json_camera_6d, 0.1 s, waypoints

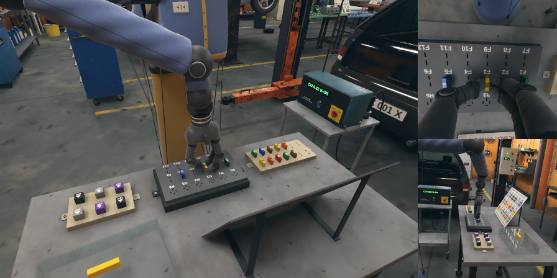R -12 90 835, 6 81 59, 94 -25 24, 2, tips 0 -13 176, 15 11 178, -15 12 178. Base. Camera 620, 0 -82 -57
{"arm": {"position": [-0.012, 0.090, 0.835], "rotation": [-0.341, -0.535, 0.773, 0.938, -0.245, 0.244], "gripper": 0.002, "thumb": [0.000, -0.013, 0.176], "index": [0.015, 0.011, 0.178], "middle": [-0.015, 0.012, 0.178]}, "base": [0.000, 0.000, 0.000]}

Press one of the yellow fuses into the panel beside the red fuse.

{"arm": {"position": [-0.012, 0.089, 0.835], "rotation": [-0.346, -0.533, 0.772, 0.937, -0.247, 0.249], "gripper": 0.008, "thumb": [0.000, -0.017, 0.176], "index": [0.015, 0.015, 0.178], "middle": [-0.015, 0.015, 0.178]}, "base": [0.000, 0.000, 0.000]}
